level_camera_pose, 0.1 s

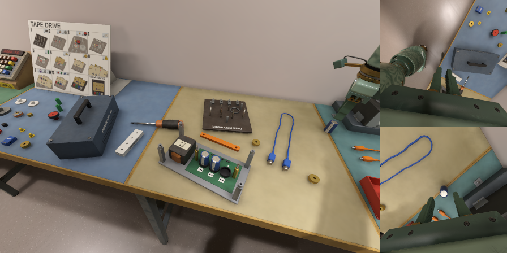R 495 330 419, -2 100 1, 70 0 72, 45. L -361 130 235, 0 100 0, 0 0 100, 12. Base. Head 0 43. Camera 1254, 0 68 73, 100 0 0
R624582355498600501570500572045 L410533309500600500500500600012 B500500500 E500500

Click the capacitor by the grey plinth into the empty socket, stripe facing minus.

R623585355499600502570500572045 L410532309
